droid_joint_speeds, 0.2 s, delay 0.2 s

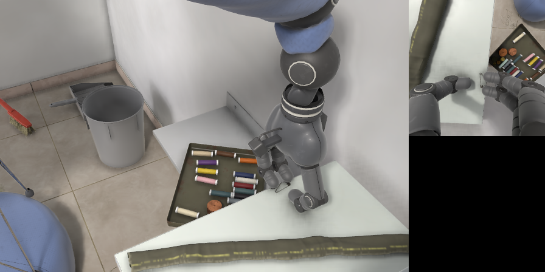R joints -6 118 -17 113 -57 15 37, 513 -707 744, 1 -1 -100, 21 98 0, 21, tips 0 -22 158, 15 21 160, -15 21 160. Torso joints 462. Camera 95 -1001 1318, 46 58 -67, 78 -63 0

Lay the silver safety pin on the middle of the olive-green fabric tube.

[0.00, 0.01, 0.01, 0.00, -0.01, 0.01, 0.01, 0.92, 0.000, 0.014, -0.005, 0.000, -0.010, 0.001, 0.000, -0.008, -0.004, 0.000]
